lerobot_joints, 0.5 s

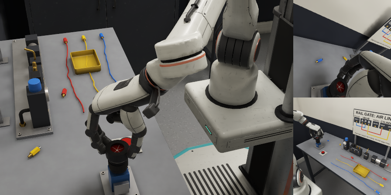R joints -48 12 97 -64 88 74, 522 313 130, -1 0 -100, 77 -64 -1, 44, tips 22 33 176, 34 99 178, 8 98 177, -14 57 87, -30 56 78. Torso joints 361. Camera 677 1017 786, -25 -77 -59, -95 30 0
{"j1.pos": -47.6, "j2.pos": 12.4, "j3.pos": 96.5, "j4.pos": -64.0, "j5.pos": 87.6, "j6.pos": 74.1, "grip.pos": 33, "thumb_x.pos": 21.9, "thumb_y.pos": 32.8, "thumb_z.pos": 176.1, "index_x.pos": 33.7, "index_y.pos": 98.6, "index_z.pos": 177.8, "middle_x.pos": 8.2, "middle_y.pos": 98.5, "middle_z.pos": 177.2, "ring_x.pos": -13.9, "ring_y.pos": 57.2, "ring_z.pos": 87.1, "little_x.pos": -29.8, "little_y.pos": 56.5, "little_z.pos": 78.4, "t1.pos": 361.3}

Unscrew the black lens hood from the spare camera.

{"j1.pos": -38.9, "j2.pos": -1.5, "j3.pos": 113.1, "j4.pos": -40.4, "j5.pos": 45.0, "j6.pos": 36.7, "grip.pos": 22, "thumb_x.pos": 22.0, "thumb_y.pos": 51.8, "thumb_z.pos": 172.2, "index_x.pos": 32.9, "index_y.pos": 88.0, "index_z.pos": 176.1, "middle_x.pos": 8.5, "middle_y.pos": 90.9, "middle_z.pos": 175.6, "ring_x.pos": -14.7, "ring_y.pos": 58.9, "ring_z.pos": 80.9, "little_x.pos": -30.2, "little_y.pos": 58.6, "little_z.pos": 72.4, "t1.pos": 361.2}
